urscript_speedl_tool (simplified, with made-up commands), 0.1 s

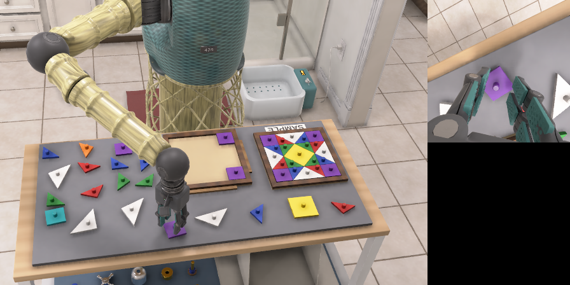R -48 1216 963, 0 100 1, -86 0 51, 40. Base. Camera 2124, 4 68 73, 100 -6 0

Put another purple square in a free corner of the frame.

speedl(in_tool([0.000, 0.000, 0.000, 0.00, 0.00, 0.00]), a=5)
rq_move(164)
set_base([0.000, 0.000, 0.00])
